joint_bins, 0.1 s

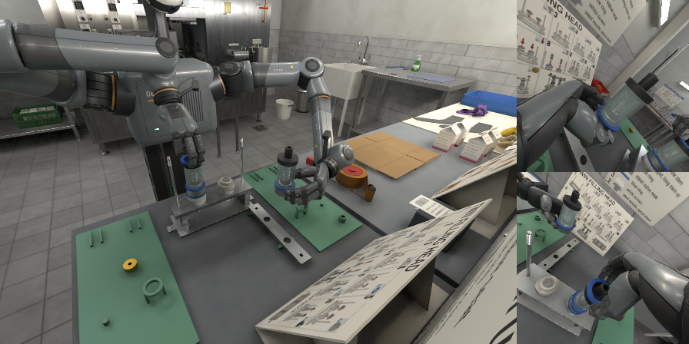R joints 105 70 -73 139 -99 86 -86, 357 -48 223, 1 0 -100, 100 0 1, 49, tips 17 12 123, 26 78 124, 6 77 124, -13 40 62. L joints 75 81 -111 100 28 51 126, 527 145 156, -41 -89 -21, -91 42 1, 46, tips 16 -14 123, 26 -77 124, 6 -76 124, -14 -43 56. Torso joints 585. Base. Camera 891 -209 527, -68 49 -55, 56 83 4

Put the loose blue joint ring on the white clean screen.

128 128 128 128 128 128 128 91 128 128 128 128 128 128 128 128 128 128 128 128 128 128 128 128 128 128 128 82 128 128 128 128 128 128 128 128 128 128 128 128 128 128 128 128
